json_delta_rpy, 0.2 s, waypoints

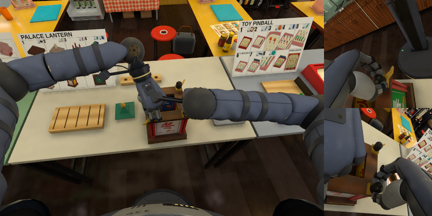R 430 -86 216, 1 0 -100, 98 -19 1, 16, tips 11 32 124, 24 60 125, 7 65 126, -10 41 57, -22 41 52. L 414 42 217, 0 0 -100, 84 55 0, 15, tips 20 -33 123, 24 -63 124, 5 -64 124, -10 -42 56, -22 -42 51. Base. Head 0 56. Camera 122 1 693, 56 0 -83, 0 -100 0

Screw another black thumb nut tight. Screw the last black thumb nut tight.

{"right": {"position": {"x": -0.6, "y": -1.2, "z": 0.1}, "rotation": {"roll": -0.3, "pitch": 0.2, "yaw": 0.3}, "grip": 0.03, "thumb": {"thumb_x": -1.1, "thumb_y": -0.5, "thumb_z": 0.0}, "middle": {"middle_x": 0.0, "middle_y": 0.1, "middle_z": 0.1}, "ring": {"ring_x": -0.2, "ring_y": -0.9, "ring_z": 1.0}, "little": {"little_x": 0.6, "little_y": -0.7, "little_z": 0.5}}, "left": {"position": {"x": -1.0, "y": -1.7, "z": 0.0}, "rotation": {"roll": 0.0, "pitch": 0.0, "yaw": 0.6}, "thumb": {"thumb_x": 0.1, "thumb_y": 0.5, "thumb_z": -0.5}, "index": {"index_x": 0.0, "index_y": -1.5, "index_z": 0.0}, "middle": {"middle_x": 0.5, "middle_y": -1.0, "middle_z": 0.0}, "ring": {"ring_x": 0.1, "ring_y": 1.0, "ring_z": 0.6}, "little": {"little_x": 0.7, "little_y": 1.0, "little_z": 1.0}}, "base": {"forward": 0.0, "left": -0.1, "turn_left": 0.0}}
